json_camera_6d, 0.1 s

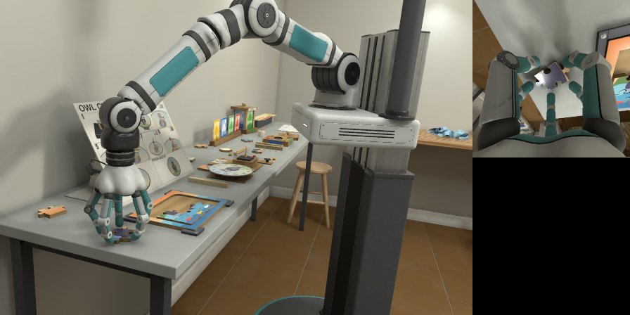R -255 157 854, -6 97 23, 100 4 7, 69, tips 0 -42 146, 40 -13 146, 25 34 146, -25 34 147, -40 -13 147. Base. Camera 388, 6 -97 -23
{"arm": {"position": [-0.255, 0.157, 0.854], "rotation": [-0.060, -0.233, 0.971, 0.996, 0.044, 0.072], "gripper": 0.069, "thumb": [0.000, -0.042, 0.146], "index": [0.040, -0.013, 0.146], "middle": [0.025, 0.034, 0.146], "ring": [-0.025, 0.034, 0.147], "little": [-0.040, -0.013, 0.147]}, "base": [0.000, 0.000, 0.000]}

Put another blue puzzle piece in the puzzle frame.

{"arm": {"position": [-0.256, 0.163, 0.855], "rotation": [-0.063, -0.232, 0.971, 0.996, 0.044, 0.075], "gripper": 0.069, "thumb": [0.000, -0.042, 0.146], "index": [0.040, -0.013, 0.146], "middle": [0.025, 0.034, 0.146], "ring": [-0.025, 0.034, 0.146], "little": [-0.041, -0.013, 0.146]}, "base": [0.000, 0.000, 0.000]}
